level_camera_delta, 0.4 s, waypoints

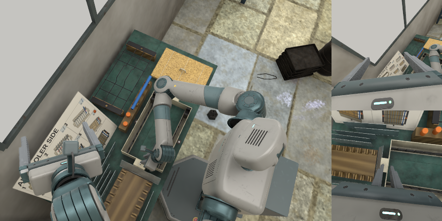R -14 1330 235, -36 93 6, 42 10 90, 23. L -221 613 165, -43 61 66, 90 24 36, 128. Base. Camera 1460, 7 93 36, 100 -7 0

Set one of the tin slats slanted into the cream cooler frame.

R528543456478497488500 L500500500 B500500500
